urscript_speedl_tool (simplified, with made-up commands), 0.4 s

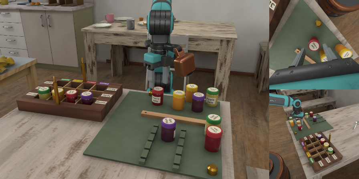R 87 368 861, 0 100 0, 78 0 63, 60. Camera 467, 0 42 91, 100 1 0

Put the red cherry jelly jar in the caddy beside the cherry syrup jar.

speedl(in_tool([0.002, 0.001, 0.020, 0.00, 0.00, 0.00]), a=5)
rq_move(116)
